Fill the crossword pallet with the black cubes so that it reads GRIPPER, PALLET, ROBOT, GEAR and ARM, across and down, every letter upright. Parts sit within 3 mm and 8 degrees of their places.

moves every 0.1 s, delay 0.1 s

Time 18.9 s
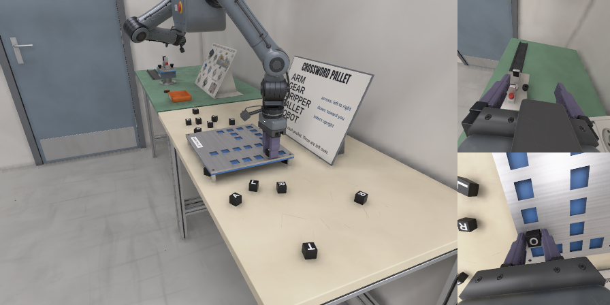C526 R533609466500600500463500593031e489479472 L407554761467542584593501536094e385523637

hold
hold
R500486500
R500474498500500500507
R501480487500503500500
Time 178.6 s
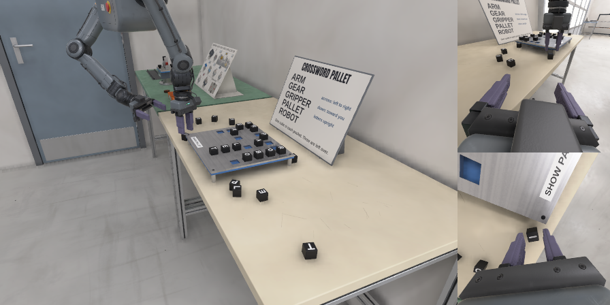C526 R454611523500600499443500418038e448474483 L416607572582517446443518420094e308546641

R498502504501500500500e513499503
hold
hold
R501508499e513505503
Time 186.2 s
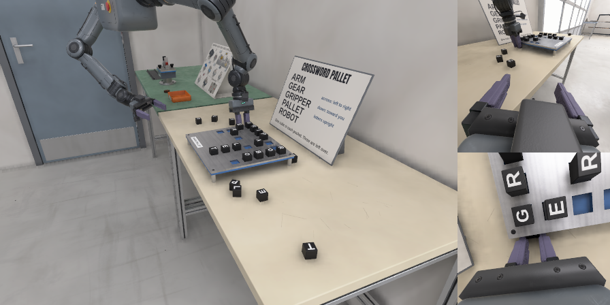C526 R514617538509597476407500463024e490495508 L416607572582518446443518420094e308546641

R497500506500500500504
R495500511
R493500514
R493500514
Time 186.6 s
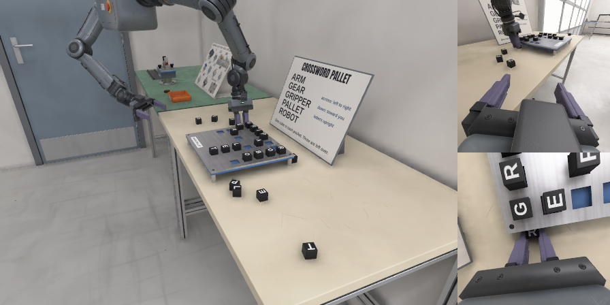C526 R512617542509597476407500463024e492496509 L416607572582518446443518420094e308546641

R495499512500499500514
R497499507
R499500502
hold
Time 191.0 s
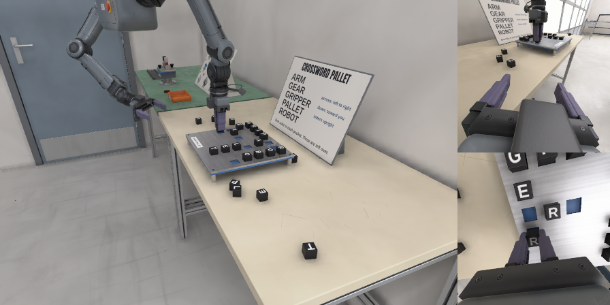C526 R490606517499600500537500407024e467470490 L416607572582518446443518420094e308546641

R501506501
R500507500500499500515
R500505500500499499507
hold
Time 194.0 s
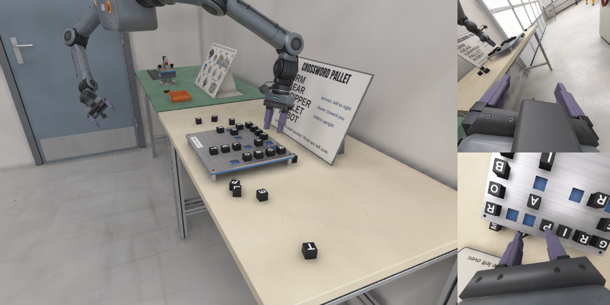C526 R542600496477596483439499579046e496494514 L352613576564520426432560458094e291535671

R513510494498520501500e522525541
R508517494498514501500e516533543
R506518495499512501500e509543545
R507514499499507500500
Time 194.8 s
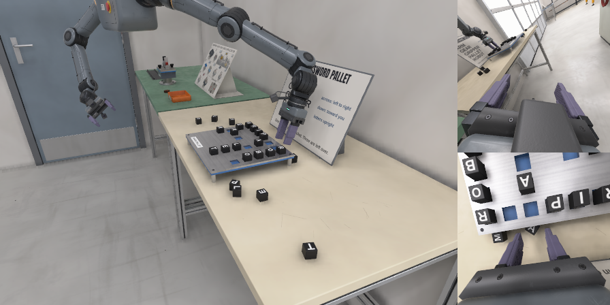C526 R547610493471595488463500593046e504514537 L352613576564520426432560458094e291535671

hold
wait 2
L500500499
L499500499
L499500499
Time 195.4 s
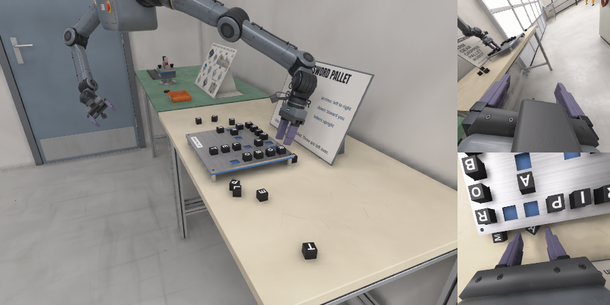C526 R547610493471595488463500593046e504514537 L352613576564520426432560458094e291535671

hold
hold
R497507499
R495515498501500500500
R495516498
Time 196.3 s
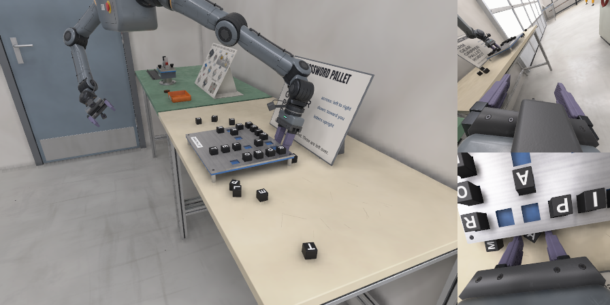C526 R545617493471595489463499593046e501518537 L352613576564520426432560458094e291535671

hold
hold
hold
hold
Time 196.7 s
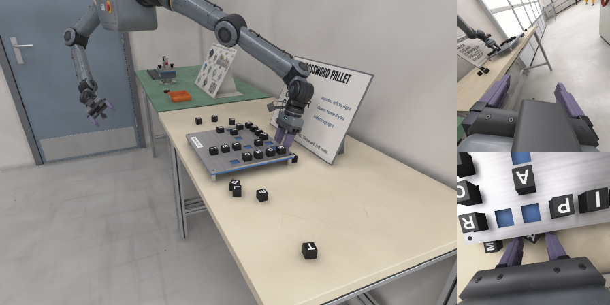C526 R545617492471595489463499593035e501518537 L352613576564520426432560458094e291535671

hold
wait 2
R502500503
R503500506
R505500512
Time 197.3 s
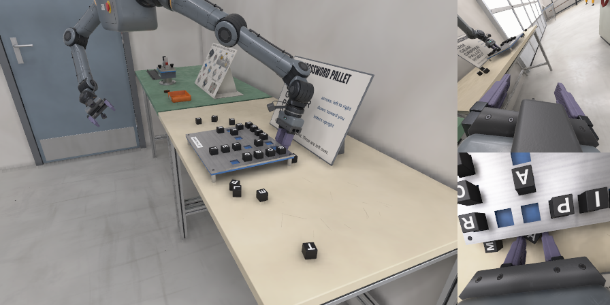C526 R545617493471595489463500593034e502518537 L352613576564520426432560458094e291535671

R507500516
R507500517
R506500515
R505500510
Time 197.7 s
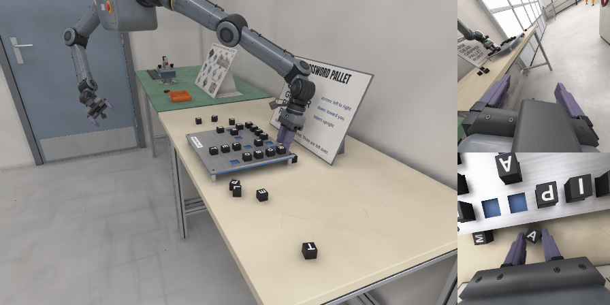C526 R548617500471595489463499593034e503519541 L352613576564520426432560458094e291535671

R503500506500500500515
R501500502500500500512
hold
hold
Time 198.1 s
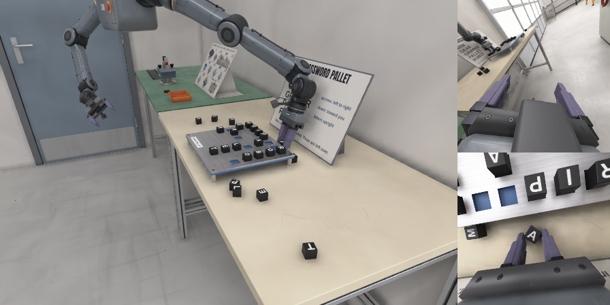C526 R549617502471595489463499593034e503519542 L352613576564520426432560458094e291535671

R500500500
hold
R499500499500500499500
R497498497501501496500e503483484
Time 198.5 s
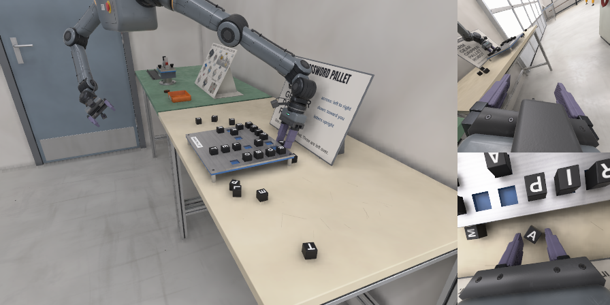C526 R549617502471595489463500593046e503518542 L352613576564520426432560458094e291535671

R496492498502501495500
R497487500503500495500
R499485501503504493496
R500487501502522489500
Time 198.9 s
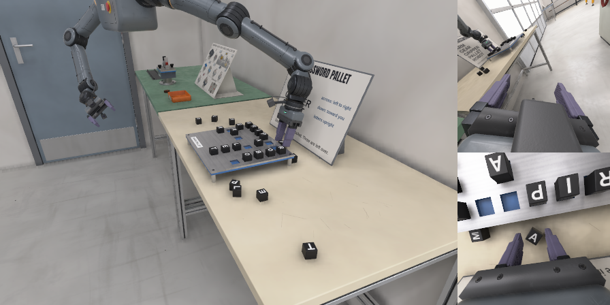C526 R548614502479597492464500593046e501504524 L352613576564520426432560458094e291535671

R500492500502539487500
R499497500501546487500
R500501501500543488500
R500501501500525493500
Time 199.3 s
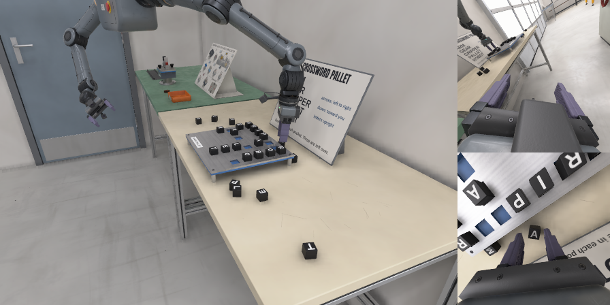C526 R548610501496600500521501598042e490495507 L352613576564520426432560458094e291535671

R500501501500508498500
hold
hold
R499500499
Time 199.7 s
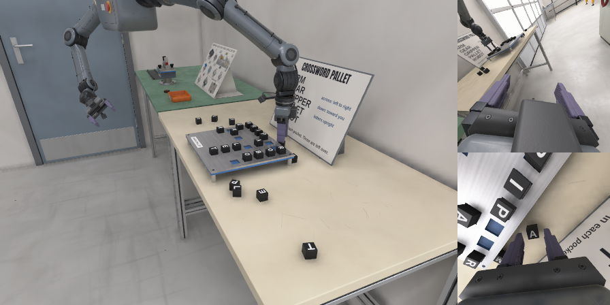C526 R548611502500600500535500594042e490494506 L352613576564520426432560458094e291535671

hold
hold
R500502500501500500496
R501508499
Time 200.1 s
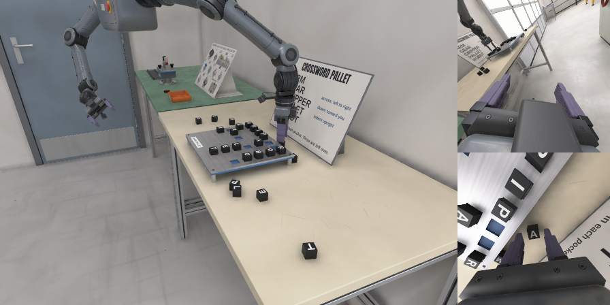C526 R548611502500600500535500594042e490494506 L352613576564520426432560458094e291535671

R502514499
R502515500
R501511500499500500477
R500506500
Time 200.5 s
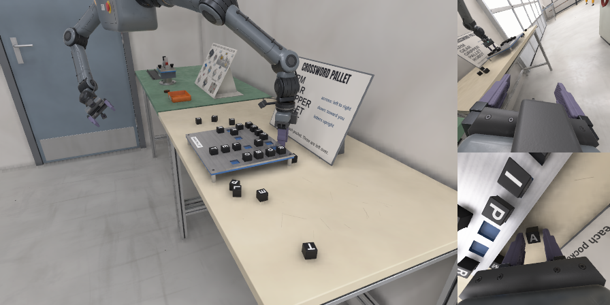C526 R549617501500600500535500594024e491498509 L352613576564520426432560458094e291535671

hold
hold
R499499500500499500500
R495488501500491500500
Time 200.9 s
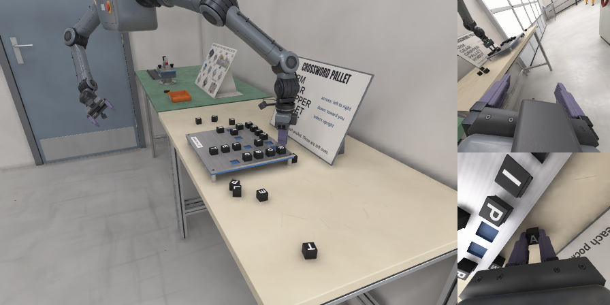C526 R549617501500600500534500594024e491498509 L352613576564520426432560458094e291535671

R491473503500481500500
R487462504500470500500
R483460506500461500500
R480473508501457501500
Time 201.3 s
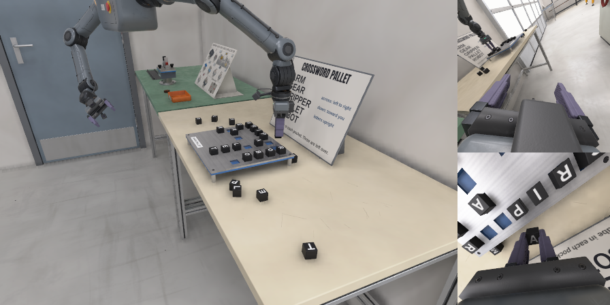C526 R542600504501600500483501598024e484486500 L352613576564520426432560458094e291535671

R479488509501455501500
R479496509500453501500
R480499508500453500500
R479500508500454500500
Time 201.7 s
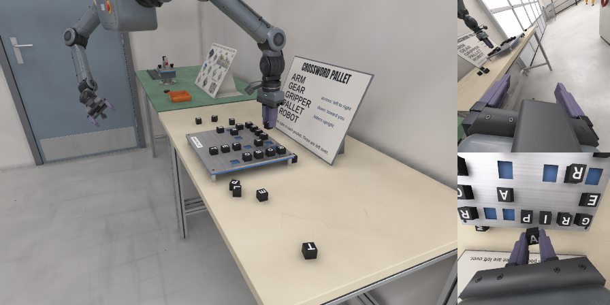C526 R534599507500600500428500569024e479479497 L352613576564520426432560458094e291535671

R479500507500454500500
R479500507500454500500
R479500508500454500500e493492496
R479500508500454500500e491493495
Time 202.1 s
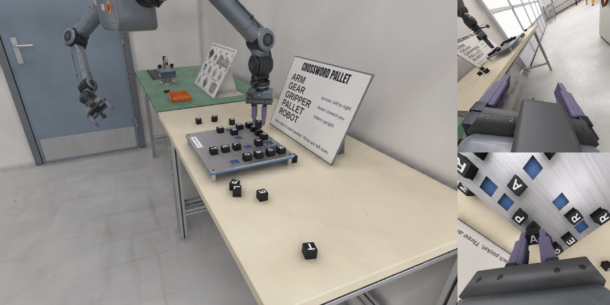C526 R524599511500600500400500505024e476474495 L352613576564520426432560458094e291535671

R480500508501454500500
R479500508500453501500
R480500508500453500500
R479500508500454500500
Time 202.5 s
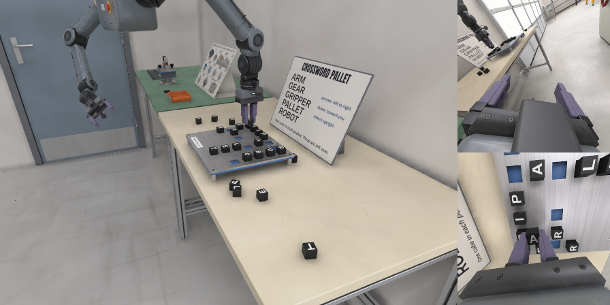C526 R515599514500600500422500437024e473471494 L352613576564520426432560458094e291535671

R479500507500454500500
R479500507501454500500
R479500508501454500500
R480500508500455500500e498494500
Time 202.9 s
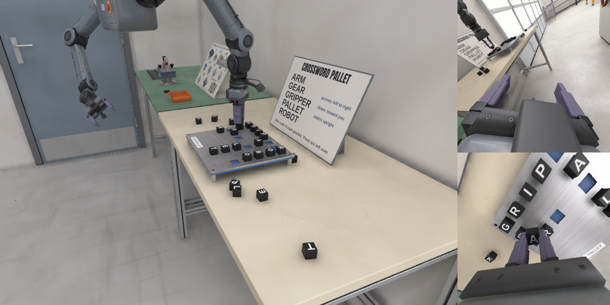C526 R506599518500600500482500402024e472466494 L352613576564520426432560458094e291535671

R482501507500459500500e497497499
R485507506500467500500
R489514504500475500500
R494516502500486500500
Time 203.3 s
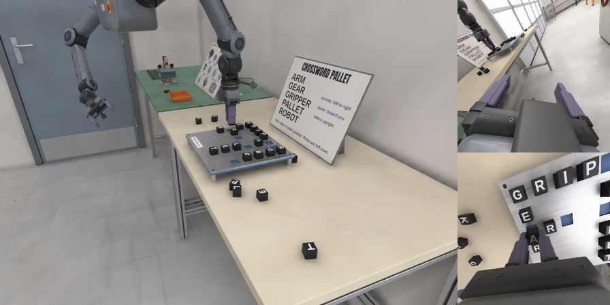C526 R499602521500600500534500406024e473467494 L352613576564520426432560458094e291535671

R499513501
R500507500
hold
hold
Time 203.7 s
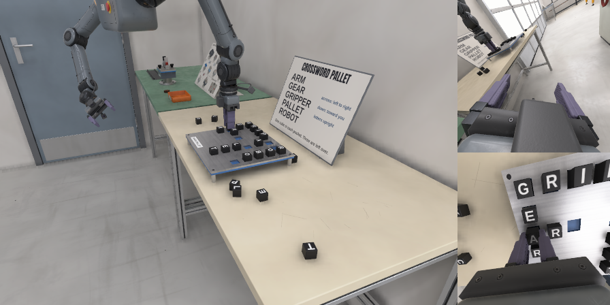C526 R499606521500600500537500407024e474469495 L352613576564520426432560458094e291535671

hold
R500501499
R500503499
R500506500
R500507500500500500515
R500504500500500500507
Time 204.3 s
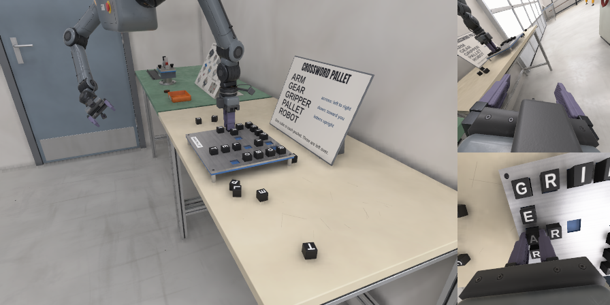C526 R499608520500600500537500407024e475471495 L352613576564520426432560458094e291535671

hold
hold
hold
hold
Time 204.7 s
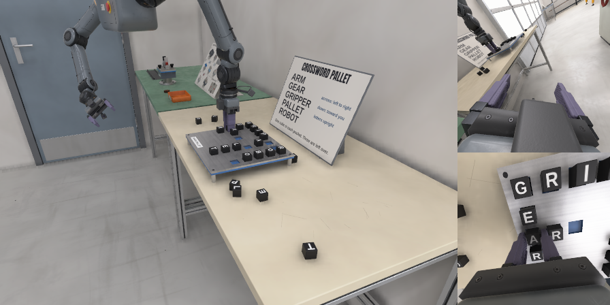C526 R499608520500600500537500407031e475471495 L352613576564520426432560458094e291535671

R500486500
R502471500
R512463500
R523459500
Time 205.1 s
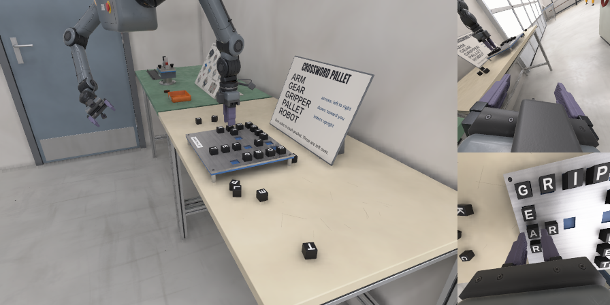C526 R501597520500600500537500407031e471464494 L352613576564520426432560458094e291535671

R535456500
R544456500
R548455500e500500500
R547459500
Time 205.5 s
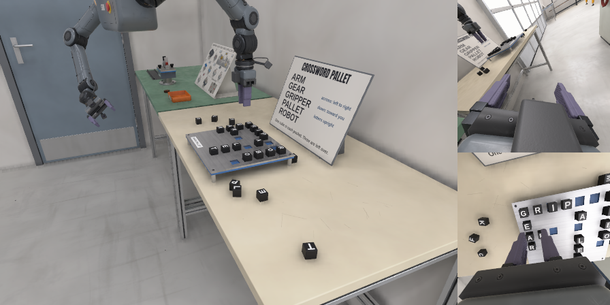C526 R522575520500600500537500407031e469459494 L352613576564520426432560458094e291535671

R539480500
R528502501
R514508501
hold
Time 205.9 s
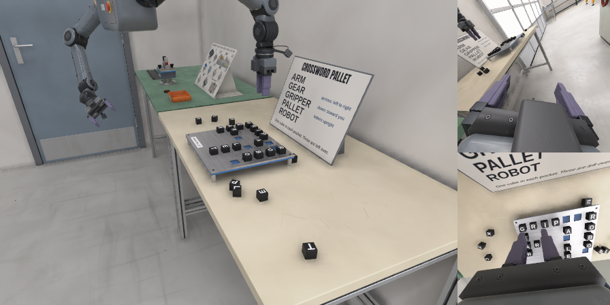C526 R532574520500600500537500407031e474465495 L352613576564520426432560458094e291535671

hold
hold
B501499499
B505494494
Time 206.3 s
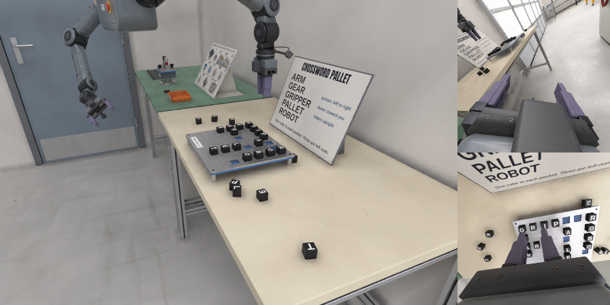C526 R532574520500600500537500407031e474465495 L352613576564520426432560458094e292535671

B514486486
R503498499 B524476476
B532467467
B537461462
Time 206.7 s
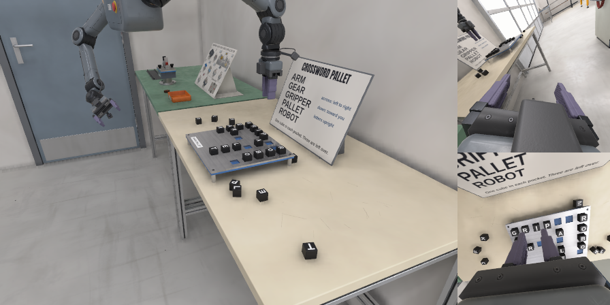C526 R538574508500600500530500405031e479465487 L363613576559520422430560463094e309535675

B540458459
B540458458
B537461461
B532466466
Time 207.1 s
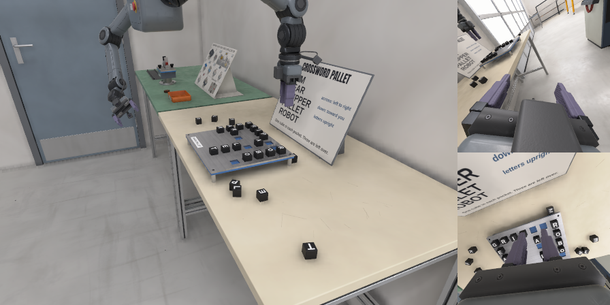C526 R550573484500600500518500402031e488465471 L385613574548520415426561472094e343535679

B525474474
B516483483
B507493493
hold
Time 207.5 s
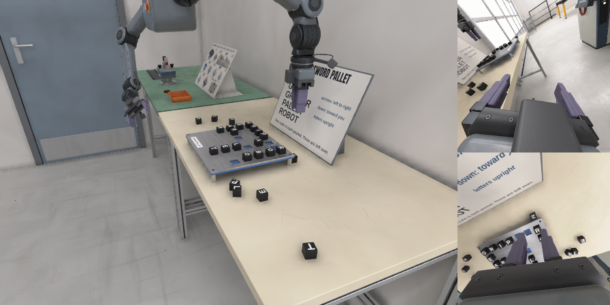C526 R554573472500600500512500401031e491465463 L394613571543520412424561476094e359535679

hold
hold
hold
hold
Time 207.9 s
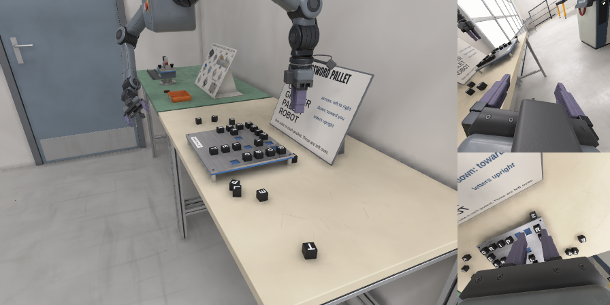C526 R553573473500600500513500401031e491465464 L393613572544520412424560476094e358535679

hold
hold
R500504500e500504500 L500504500e500504500
R500511500e500511500 L500511500e500511500
R500518500e500518500 L500517500e500518500
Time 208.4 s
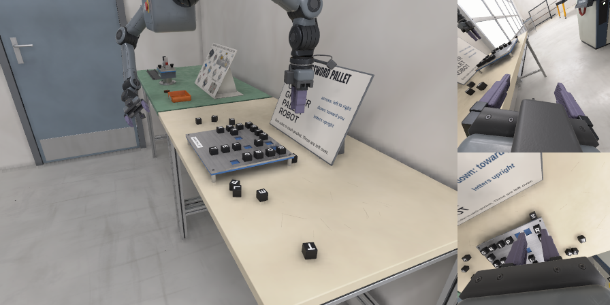C526 R553575473500600500512500401031e491467464 L393614572544520412424560476094e358537679

R500523500e501521500 L500523500e501522499
R500525500e502523500 L500526500e502524498
R500523500e501522500 L500524500e501522499
R500521500e500521500 L500521500e500521500
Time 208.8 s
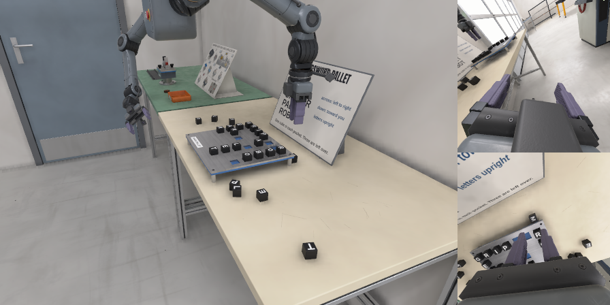C526 R553585473500600500512500401031e492477464 L393625572544520412424560476094e359547678

R500520500e500520500 L500520500e500520500
R500519500e500520500 L500518500e500519500
R500518500e500519500 L500517500e499518500
R500517500e499518500 L500517500e499518501
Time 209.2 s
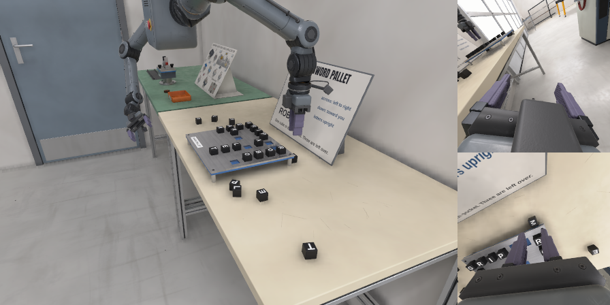C526 R553595473500600500512500401031e491486463 L393635572544520412424560476094e359556678

R500513500e498516500 L500513500e498515503
hold
hold
hold
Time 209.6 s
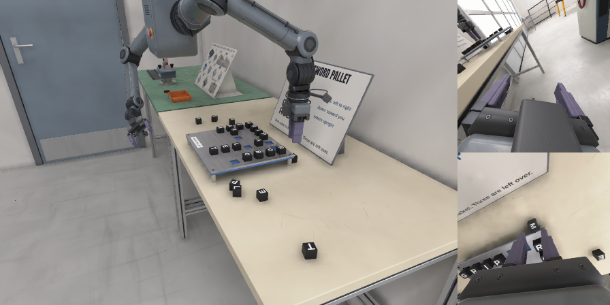C526 R553598473500600500512500401031e491490463 L393638572544520412424560476094e358560679

hold
hold
R500502500500510500500
R500503500500522500507
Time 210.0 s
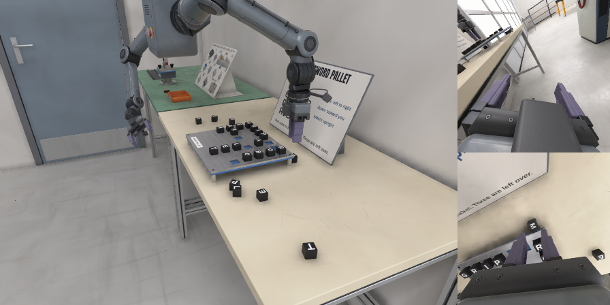C526 R553599473500600500510500401031e491490463 L393638572544520412424560476094e358560679

R500503501500532500500
R500504501500540500500
R501505501500545500500
R501505501500548500500
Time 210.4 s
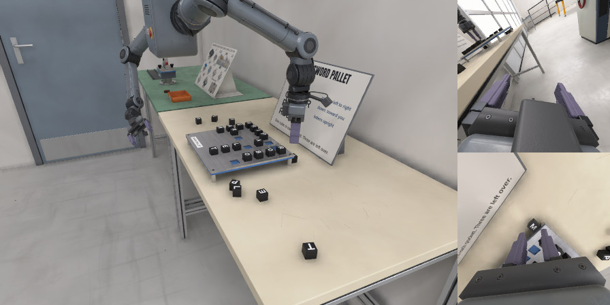C526 R553600473500600500458500409036e491492463 L393638572544520412424560476094e358560679

R501503501500548500500
R500501500500548500500
R500500500500549500500
R500500501500549500500
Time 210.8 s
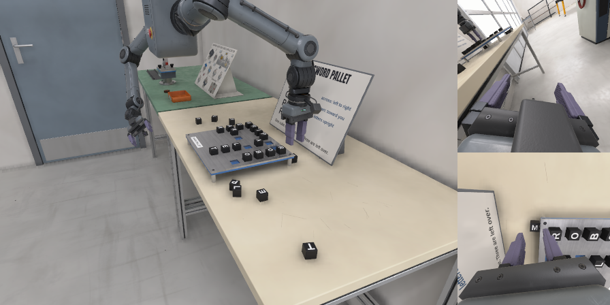C526 R554601473500600500407500462038e491493463 L393638572544520412424560476094e358560679

R500500501500549500500e499507499
R501500501500549500500
R501500500500548500500
R500500500500548501500
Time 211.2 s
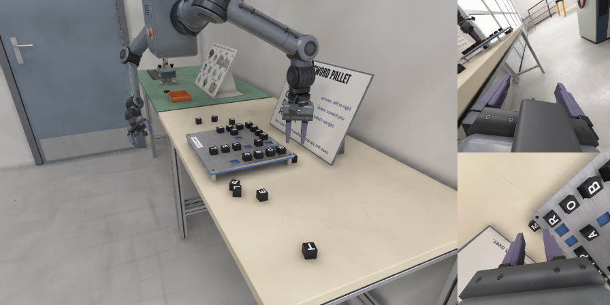C526 R554601474500600500407500536038e491495462 L393638572544520412424560476094e358560679

R501500501500547500500
R501503501500543500500
R500513501500535500500
R500523501500526500500
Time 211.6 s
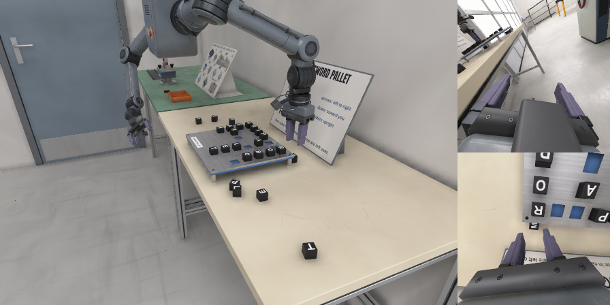C526 R554603474500600500450500587038e492497462 L393638572544520412424560476094e358560679

R500522500500514500500
R500516500
R500508499
hold
